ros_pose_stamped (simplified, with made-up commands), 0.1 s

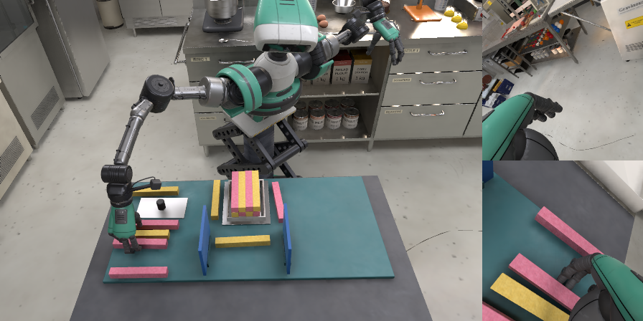R 261 -766 43, -23 21 -95, 69 -65 -31, 56, tips 15 11 124, 24 82 126, 6 82 125, -10 41 65, -22 40 58. L 337 312 250, 0 0 -100, -100 0 0, 96, tips 15 12 123, 21 -106 124, 4 -106 125, -13 -107 122, -28 -104 102. Base. Camera 1005 -956 933, -58 47 -66, 66 75 -5
right_pose: {position: {x: 0.2608, y: -0.7664, z: 0.0430}, orientation: {x: -0.906, y: -0.392, z: 0.065, w: 0.144}}
right_gripper: {position: 0.0557}
right_thumb: {thumb_x: 0.0146, thumb_y: 0.0114, thumb_z: 0.1244}
right_index: {index_x: 0.0239, index_y: 0.0822, index_z: 0.1257}
right_middle: {middle_x: 0.0059, middle_y: 0.0820, middle_z: 0.1251}
right_ring: {ring_x: -0.0099, ring_y: 0.0410, ring_z: 0.0649}
right_little: {little_x: -0.0217, little_y: 0.0397, little_z: 0.0577}
left_pose: {position: {x: 0.3366, y: 0.3122, z: 0.2496}, orientation: {x: 0.707, y: -0.707, z: 0.000, w: 0.000}}
left_gripper: {position: 0.0960}
left_thumb: {thumb_x: 0.0151, thumb_y: 0.0120, thumb_z: 0.1231}
left_index: {index_x: 0.0211, index_y: -0.1057, index_z: 0.1242}
left_middle: {middle_x: 0.0040, middle_y: -0.1062, middle_z: 0.1253}
left_ring: {ring_x: -0.0126, ring_y: -0.1069, ring_z: 0.1215}
left_little: {little_x: -0.0282, little_y: -0.1044, little_z: 0.1022}
base: {forward: 0.0000, left: 0.0000, turn_left: 0.000}

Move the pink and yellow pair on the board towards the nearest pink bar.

right_pose: {position: {x: 0.2633, y: -0.7628, z: 0.0395}, orientation: {x: -0.913, y: -0.395, z: 0.043, w: 0.095}}
right_gripper: {position: 0.0555}
right_thumb: {thumb_x: 0.0147, thumb_y: 0.0109, thumb_z: 0.1244}
right_index: {index_x: 0.0238, index_y: 0.0818, index_z: 0.1257}
right_ring: {ring_x: -0.0099, ring_y: 0.0400, ring_z: 0.0658}
right_little: {little_x: -0.0218, little_y: 0.0397, little_z: 0.0591}
left_pose: {position: {x: 0.3372, y: 0.3121, z: 0.2494}, orientation: {x: 0.707, y: -0.707, z: 0.000, w: 0.000}}
base: {forward: 0.0000, left: -0.0001, turn_left: 0.000}
